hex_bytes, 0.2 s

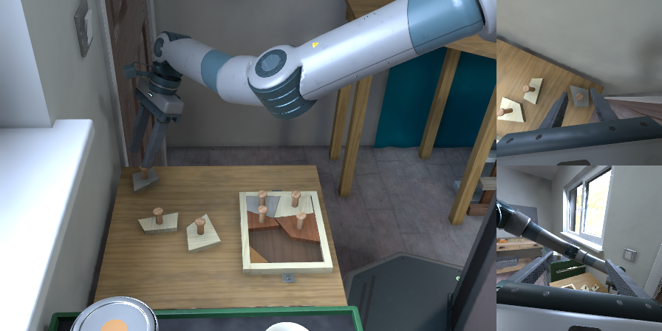R 203 345 1175, -45 7 -89, -89 8 45, 128. L -227 776 994, -32 92 -23, -59 0 81, 56. Camera 858, 2 63 78, 100 -3 0

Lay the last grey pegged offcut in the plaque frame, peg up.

8008008008008008000007AF7F38BE800800800A7E
